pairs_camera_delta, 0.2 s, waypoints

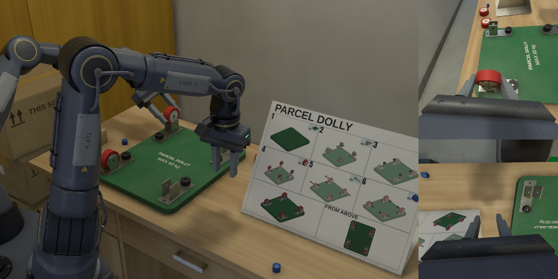R 38 71 1208, 1 87 50, -85 -25 46, 36. L -123 -78 1574, 66 75 5, -58 55 -60, 54. Base. Camera 1550, -2 -87 -50

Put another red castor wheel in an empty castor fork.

L: position x=+0 y=+12 z=+7 grip=-10 | base forward=+0 left=+0 turn_left=+0.0
